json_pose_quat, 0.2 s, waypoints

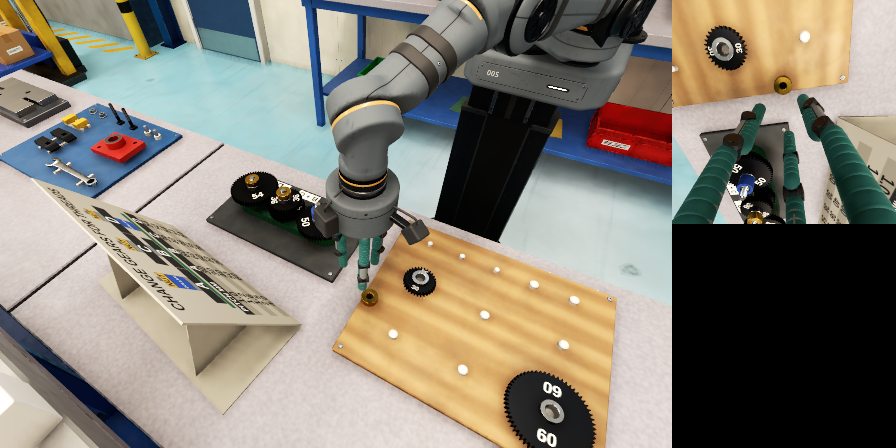R 655 -45 926, 1 -1 -100, 78 63 0, 50. Base. Camera 947 140 1436, -52 -41 -75, -58 81 -5
{"arm": {"position": [0.655, -0.045, 0.926], "rotation": [0.005, 0.429, 0.903, -0.003], "gripper": 0.050}, "base": [0.000, 0.000, 0.000]}

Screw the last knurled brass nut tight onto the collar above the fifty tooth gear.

{"arm": {"position": [0.661, -0.025, 0.897], "rotation": [0.004, 0.245, 0.970, 0.002]}}
